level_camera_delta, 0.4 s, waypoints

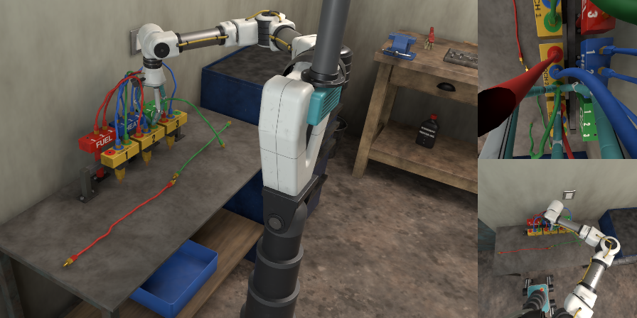R -232 758 1414, -2 100 2, -44 -2 90, 7, tips 0 -7 196, 7 7 198, -10 7 198. Base. Camera 929, 4 53 85, 100 -8 0

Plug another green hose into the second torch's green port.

R504520499498500499543t500530486i461475476m541475476 B500500500
